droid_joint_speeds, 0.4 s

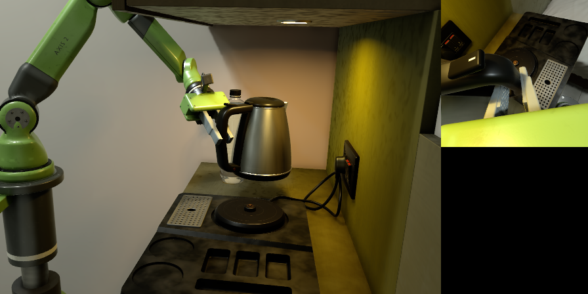R joints -19 30 107 130 -66 143, 465 -27 179, 40 -67 -63, -86 -51 0, 20. Camera 401 -932 411, 6 96 -26, 100 -5 2

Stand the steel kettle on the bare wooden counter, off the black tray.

[-0.30, 0.41, -0.43, 0.54, -0.50, 0.36, 0.99]
